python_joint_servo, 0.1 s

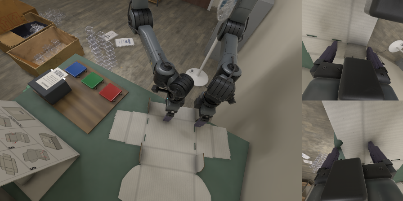R joints 15 -6 -25 72 -32 -93 -29, 443 -21 858, -5 -7 -100, 100 -4 -4, 94. L joints 8 -3 -13 86 -16 -95 -64, 465 118 883, 0 0 -100, -100 5 0, 91. Torso joints 581. Base. Camera 770 -116 1457, -52 2 -85, -10 99 8
right.servo_j([0.268, -0.112, -0.436, 1.250, -0.567, -1.621, -0.514])
right.gripper.move(0.094)
left.servo_j([0.143, -0.057, -0.222, 1.498, -0.280, -1.654, -1.110])
left.gripper.move(0.091)
torso.move(0.581)
base.move(0.000, 0.000, 0.000)

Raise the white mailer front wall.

right.servo_j([0.275, -0.125, -0.418, 1.197, -0.565, -1.635, -0.526])
left.servo_j([0.175, -0.074, -0.207, 1.500, -0.284, -1.693, -1.118])
left.gripper.move(0.090)
torso.move(0.580)
